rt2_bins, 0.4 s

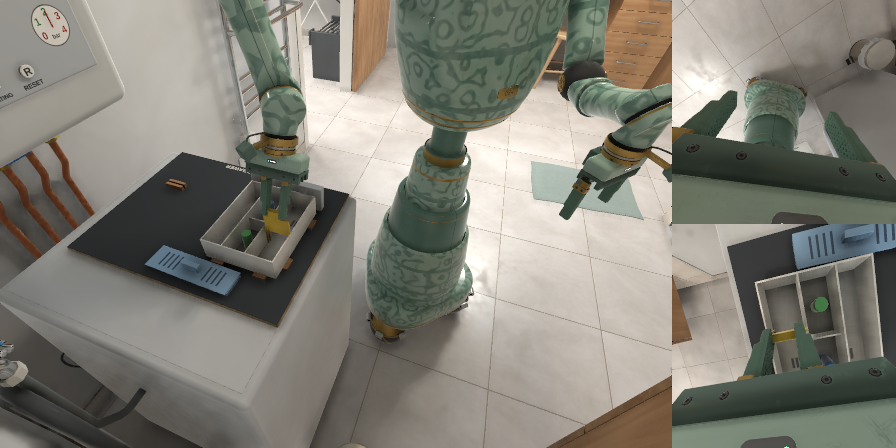R 154 -581 122, 25 -28 -93, -73 -69 1, 27. L 411 17 111, 0 0 -100, 0 -100 0, 110. Base. Camera 671 -696 608, -63 31 -71, 44 90 0

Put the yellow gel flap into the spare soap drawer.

0 128 128 124 129 128 128 255 128 128 128 128 128 128 0 128 128 128
